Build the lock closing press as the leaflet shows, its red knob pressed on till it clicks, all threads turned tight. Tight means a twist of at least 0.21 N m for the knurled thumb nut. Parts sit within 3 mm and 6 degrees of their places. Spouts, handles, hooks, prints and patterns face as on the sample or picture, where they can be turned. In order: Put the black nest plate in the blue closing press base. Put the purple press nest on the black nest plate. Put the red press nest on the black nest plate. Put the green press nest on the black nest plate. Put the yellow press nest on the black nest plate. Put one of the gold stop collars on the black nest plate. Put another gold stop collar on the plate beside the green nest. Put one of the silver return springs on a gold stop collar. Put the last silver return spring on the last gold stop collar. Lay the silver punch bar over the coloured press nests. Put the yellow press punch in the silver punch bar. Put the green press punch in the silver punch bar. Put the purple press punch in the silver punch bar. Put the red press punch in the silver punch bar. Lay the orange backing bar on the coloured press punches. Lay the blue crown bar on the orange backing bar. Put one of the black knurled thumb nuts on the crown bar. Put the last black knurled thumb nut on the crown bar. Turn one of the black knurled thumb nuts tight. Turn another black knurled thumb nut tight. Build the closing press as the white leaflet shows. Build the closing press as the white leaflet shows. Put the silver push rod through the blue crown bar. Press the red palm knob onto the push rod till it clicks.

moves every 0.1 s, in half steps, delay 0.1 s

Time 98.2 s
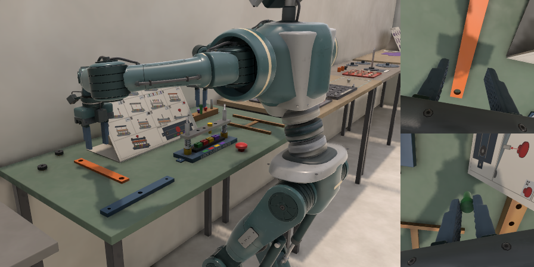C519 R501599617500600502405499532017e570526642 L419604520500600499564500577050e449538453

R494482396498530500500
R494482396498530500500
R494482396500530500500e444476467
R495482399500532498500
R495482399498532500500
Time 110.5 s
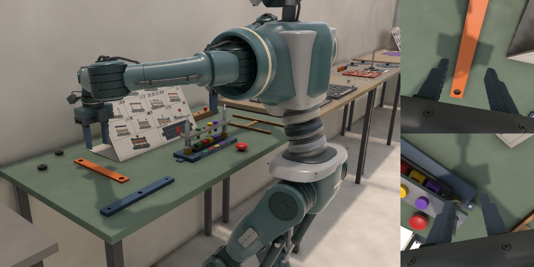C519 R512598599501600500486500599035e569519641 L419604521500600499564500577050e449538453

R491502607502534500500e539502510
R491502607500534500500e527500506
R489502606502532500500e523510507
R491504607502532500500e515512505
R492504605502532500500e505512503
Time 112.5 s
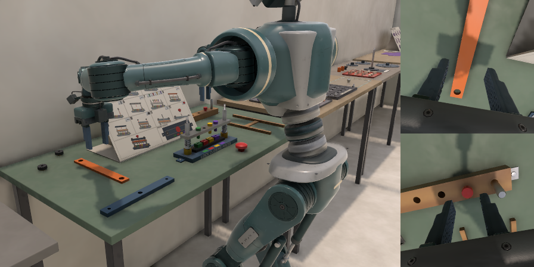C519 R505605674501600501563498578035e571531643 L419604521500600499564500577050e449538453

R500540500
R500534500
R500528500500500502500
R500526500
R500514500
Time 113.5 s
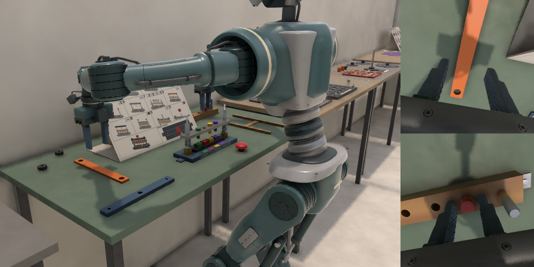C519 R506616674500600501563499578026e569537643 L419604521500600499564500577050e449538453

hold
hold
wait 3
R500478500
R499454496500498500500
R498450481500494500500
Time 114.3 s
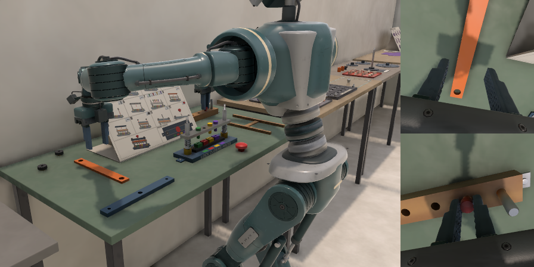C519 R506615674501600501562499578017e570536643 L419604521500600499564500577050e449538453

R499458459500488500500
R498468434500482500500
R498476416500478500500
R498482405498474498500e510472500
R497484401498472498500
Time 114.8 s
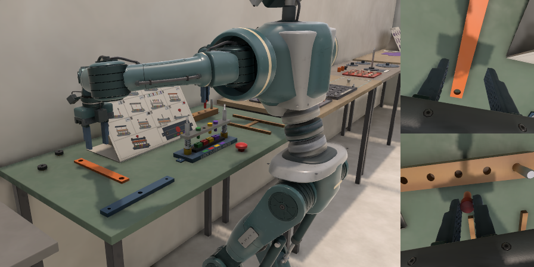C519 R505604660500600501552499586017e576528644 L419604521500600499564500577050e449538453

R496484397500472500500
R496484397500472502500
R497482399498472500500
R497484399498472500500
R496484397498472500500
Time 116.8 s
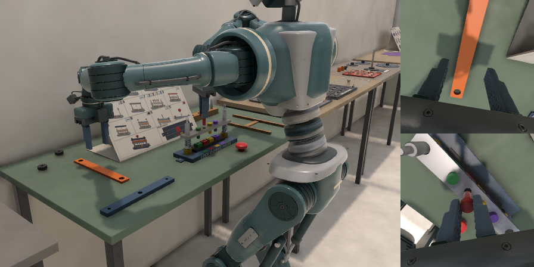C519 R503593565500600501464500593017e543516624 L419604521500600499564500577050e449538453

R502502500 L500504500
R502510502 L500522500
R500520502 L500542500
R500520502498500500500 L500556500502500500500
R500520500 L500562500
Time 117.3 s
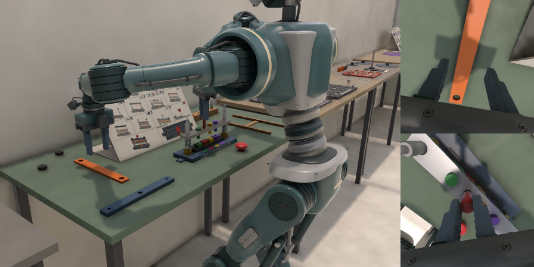C519 R503596565501600500464500593017e543517624 L419610521500600499564500577050e449540453

R500526500500500500500 L500556500
R500532500 L500546502
R500528500 L500538500
R500518500 L500530500
R500510500 L500516500
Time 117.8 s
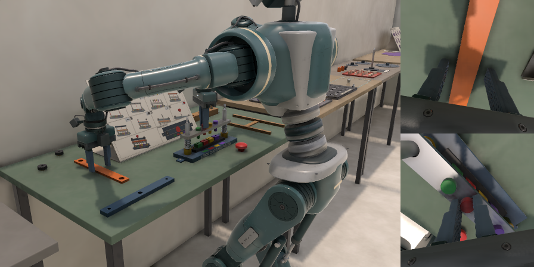C519 R503603565501600500464500593017e541521624 L419624521500600500564500577050e449545455

hold
hold
L500500500500498500460
L500500500500498500460
L500500500500500500460
L500500500500500500460
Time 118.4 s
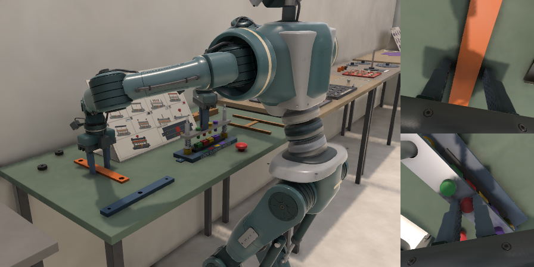C519 R503604565501600500464500593017e541522624 L419625521500600500563500577040e449545456

hold
hold
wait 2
R500500500500500500510
R500500500500500500509
hold
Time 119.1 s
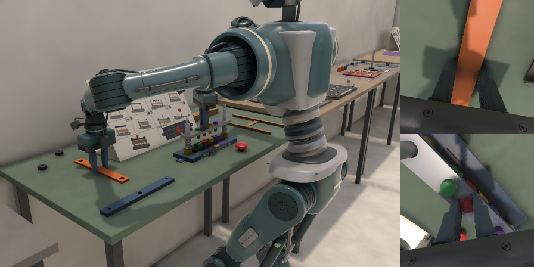C519 R503604565501600500464500593019e541522624 L419625521500600500563500577029e449545456

hold
hold
hold
R502480502500496500500
R503460507500490500500
R502460517500478500500
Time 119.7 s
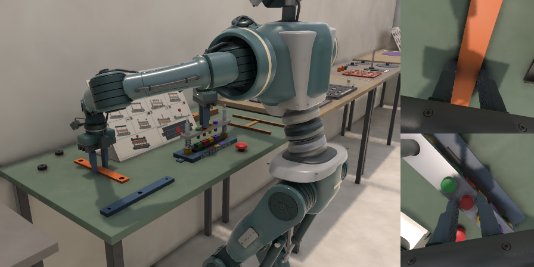C519 R504601565501600500462500592026e542521624 L419625521500600500563500577029e449545456

R505472524500468500524
R507480526500462500500e523486515
R506482528500462500500 L502496500
R504484528500462500500 L508480502500498500500
R506484528500462500500 L515460505500492500500
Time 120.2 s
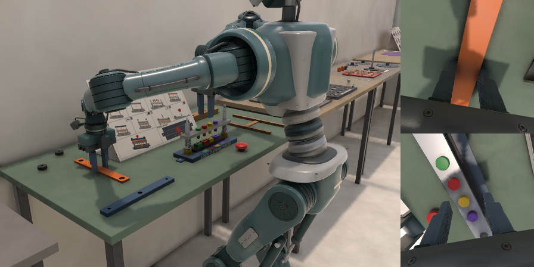C519 R505594572501600500435500576049e548516629 L419624520500600500563500577029e449545456

R509484526500462500500 L533450509500484500500
R509486526500462500500 L550446513500476500500
R506488528500462502500 L564446516500470500500
R506488530500462502500 L570446517500466500500e502482490
R508486530500462500500 L572446518500464500500e498478498
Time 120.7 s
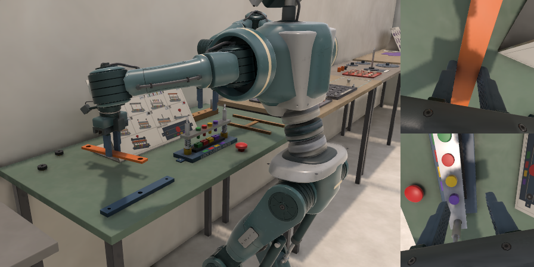C519 R507590580500600499412500547050e555516634 L432610524499600500545500589029e450542452

R510488531500462500500e526496512 L573446520500464498500
R512488531500462500500 L574446518500464498500
R512488531500462500500 L573446520500464500500
R513492534500462500500 L573448520500464500500
R513492536500462500500 L571448522500464498500
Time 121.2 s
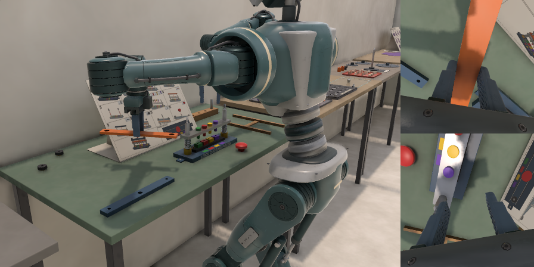C519 R510587588500600499401500512050e563516638 L452595529499600500512500599029e449536453

R513492536502462500500 L571450524500464498500
R515492536502462500500 L570456527498462500500
R516492538500462500500 L568462533500462500500
R518494541500462500500 L570468538500464500500
R519494543500462500500 L568474544500464500500
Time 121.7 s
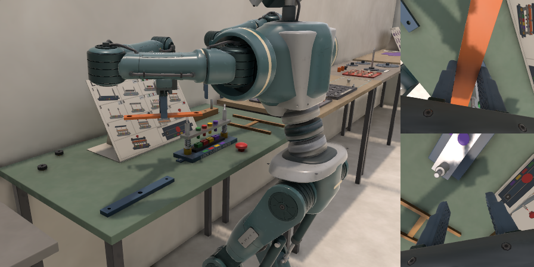C519 R514584599500600499403500475050e573518642 L472583537499600500477500597029e446532465

R519496545500460500500 L567482551500464498500
R521498545500462500500e541500507 L565488557500464498500
R522498548502462500500 L564492561500464500500
R524498548502462500500 L564496563500464500500
R526500551500462498500 L564498565502464500500
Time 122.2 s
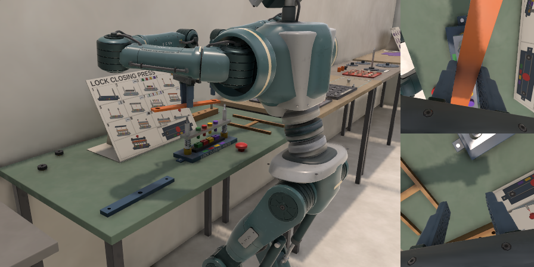C519 R519583611500600499419500442050e585519645 L490579553499600499446501584029e445528490

R526500551500462498500 L562504565502464500500
R526500551500462500500 L558510562500466500500
R528500551502462500500 L544520544500476498500
R528500551502460500500 L525526526502486498500
R526498549500460500500 L510518510502492500500
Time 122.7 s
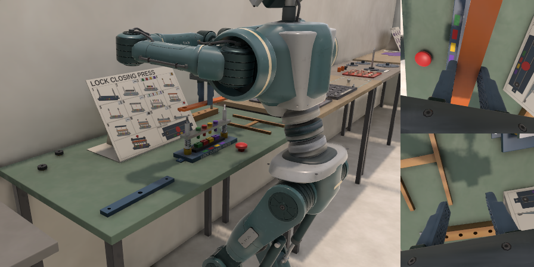C519 R527583626501600500445500416050e597523646 L505583568500600499424500565029e452527514

R526500549500462500500
R526500551500462500500e531504497
R524500548502464500500e528502496
R519500537502472500500e521502496 L498500500
R512500527500480500500
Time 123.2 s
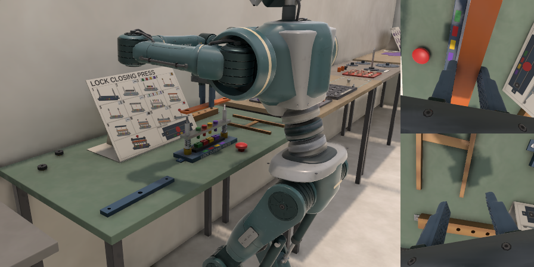C519 R534583639501600500478500403050e608525645 L506584569500600500423500563029e452528516

R507500514500488500500
hold
R500500500
hold
L500502500
L502514500
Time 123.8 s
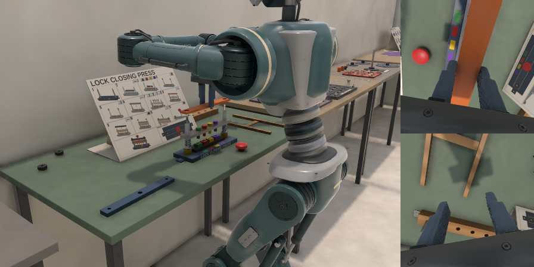C519 R535583642501600500485500401050e610525645 L506584569499600500423500563029e452528515

L502528500
L500534500
L500532500
L500526498
L500520500
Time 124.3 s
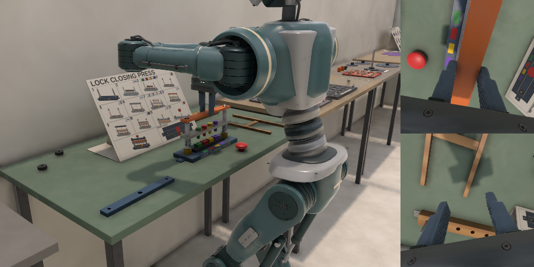C519 R535583642501600500485500401050e610525645 L506592569499600500423500563029e452532516

L500526500
L500536500
L500532500
L500522500
L502510500
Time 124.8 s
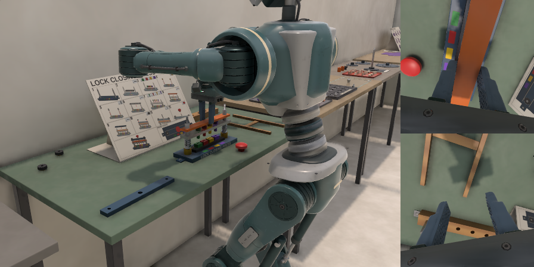C519 R535583642501600500485500401050e610525645 L506600568499600500423500563029e452537516

hold
L500500500
hold
L500500500500500500510
L500500500500500500508
hold
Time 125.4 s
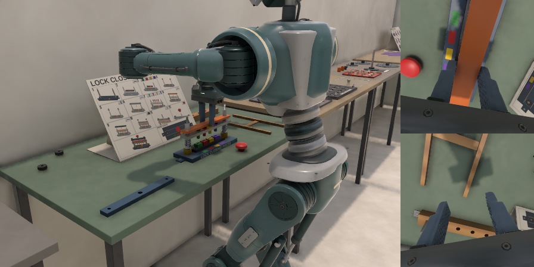C519 R535583642501600500485500401050e610525645 L506601569500600500423500563035e452538516

hold
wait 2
L497478495
L490458488500500498513
L474462468503500497500
L459476446503500497500
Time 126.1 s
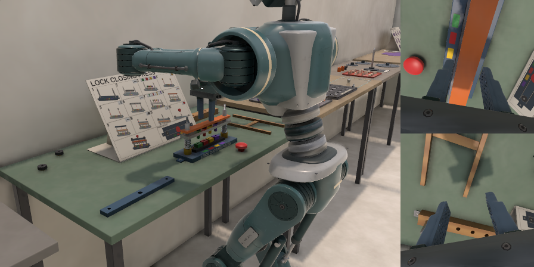C519 R535583642501600500485500401050e610525645 L504595566501600500423500563041e451535514

L446484429505500497500e467488397
L438488419505500497500e472488375
L434490416505500495500
L434490416503500495500
L434488416505498495500
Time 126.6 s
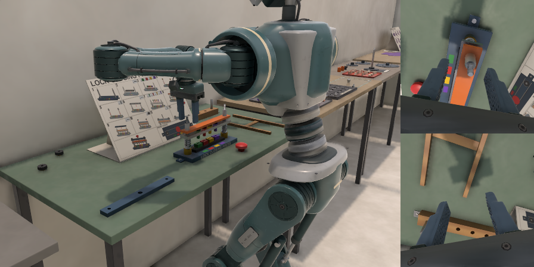C519 R535584642501600500485500401050e610525645 L488591546504600506423500563050e444533483

L437490415505498495500
L437490415505500497500
L436492417505500497500
L439496415503498495500
L442500410503498495500
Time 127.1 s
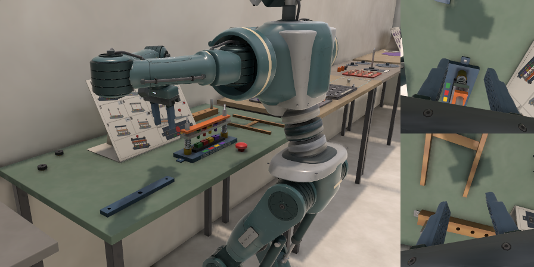C519 R535583642501600500485500401050e610525645 L470588522509599511422500563050e453534444

L449510405505500495500
L459518405505500495500
L472530404505500495500e588502425
Re502504500 L482540406505500497500e590506436
L487548407505500497500
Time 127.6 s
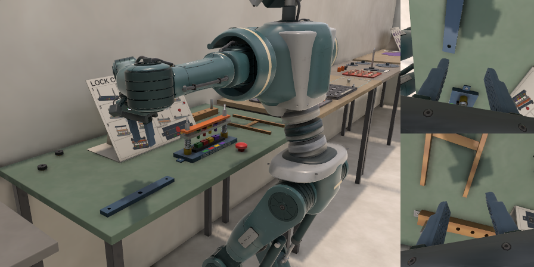C519 R535584642501600500485500401050e610526645 L459594495514598516422501562050e477534418

L492552416505500497500
L497552440503500497500
L497544467
L497526487500500500500
hold
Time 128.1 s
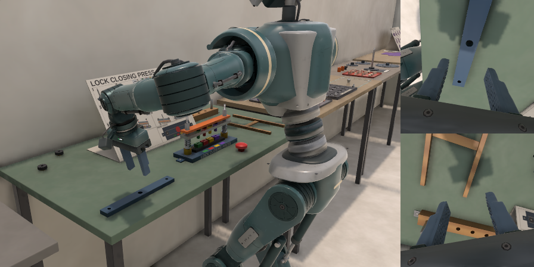C519 R535583642501600500485500401050e610526645 L457607478516597520422501562050e492534409

hold
L500498500
L500504500
L500526500
L500550500
L500558500
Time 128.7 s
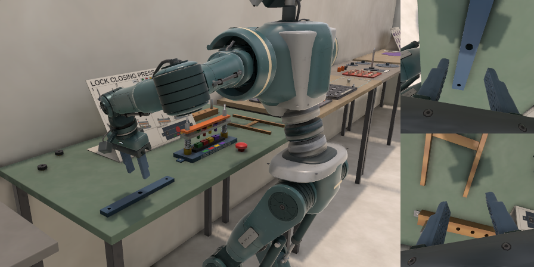C519 R535583642501600500485500401050e610526645 L457609478516597520422500562050e491533410

L500556500
L498548500e482508506
L500536500
L500518500
hold
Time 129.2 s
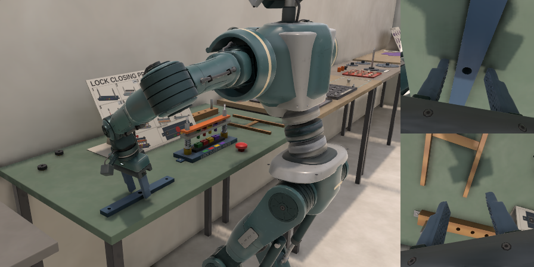C519 R535583642501600500485500401050e610526645 L457623478516597520422500562050e486535412

L500500500
R500500500 L500500500500498500460
L500500500500498500460
L500500500500500500460
L500500500500500500460
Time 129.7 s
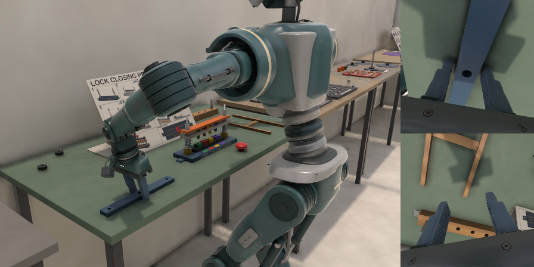C519 R535583642501600500485500401050e610526645 L457624478516597520421500561035e485534412

hold
hold
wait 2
L503478507
L505456515
L509444533
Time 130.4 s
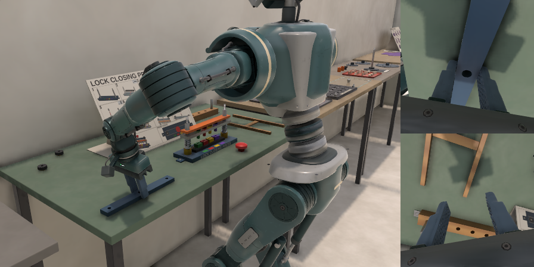C519 R535583642501600500485500401050e610526645 L457622479516597520421501561029e486534412

L514440550500502500500
L517434565
L521430574
L522430576
L522430576
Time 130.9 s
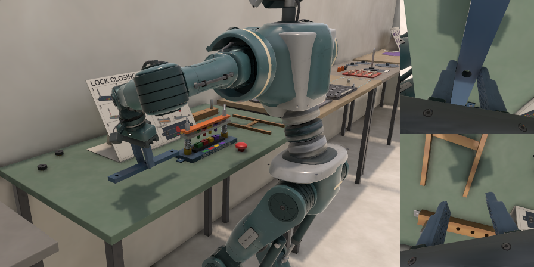C519 R535583642501600500485500401050e610526645 L461605493516597519421500562029e481535415

L522430576
L522430576502502500500
L524432579e435488564
Re498494500 L526434579e435476574
L529442582
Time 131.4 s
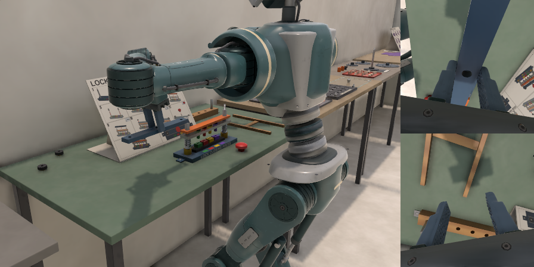C519 R535583642501600500485500401050e610526645 L468586515516597520422500563029e464534429

L537450584
L549464584
L555476586e458472610
L561490585e466472609
L566502582500502500500e473480613
